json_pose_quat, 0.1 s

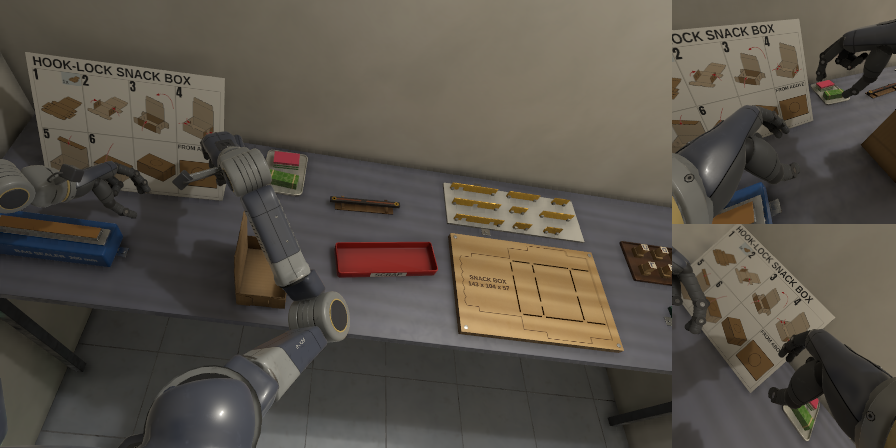R 628 -238 171, 28 9 -95, 93 20 30, 51, tips 15 14 125, 24 79 126, 6 80 125, -10 40 66, -21 39 59. L 581 -71 136, -15 -55 -82, -95 30 -3, 50, tips 15 -14 125, 24 -79 126, 6 -80 125, -10 -41 66, -21 -39 60. Base. Camera -6 -263 884, 52 -24 -82, -21 -97 15
{"right": {"position": [0.628, -0.238, 0.171], "rotation": [0.084, 0.618, 0.771, 0.125], "gripper": 0.051, "thumb": [0.015, 0.014, 0.125], "index": [0.024, 0.079, 0.126], "middle": [0.006, 0.080, 0.125], "ring": [-0.010, 0.040, 0.066], "little": [-0.021, 0.039, 0.059]}, "left": {"position": [0.581, -0.071, 0.136], "rotation": [0.231, 0.563, -0.771, 0.187], "gripper": 0.050, "thumb": [0.015, -0.014, 0.125], "index": [0.024, -0.079, 0.126], "middle": [0.006, -0.080, 0.125], "ring": [-0.010, -0.041, 0.066], "little": [-0.021, -0.039, 0.060]}, "base": [0.000, 0.000, 0.000]}

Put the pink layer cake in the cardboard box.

{"right": {"position": [0.648, -0.283, 0.148], "rotation": [0.083, 0.656, 0.742, 0.113], "thumb": [0.015, 0.014, 0.124], "index": [0.023, 0.079, 0.125], "middle": [0.006, 0.079, 0.125], "ring": [-0.010, 0.040, 0.065]}, "left": {"position": [0.556, -0.093, 0.133], "rotation": [0.237, 0.577, -0.759, 0.188], "thumb": [0.015, -0.015, 0.125]}}
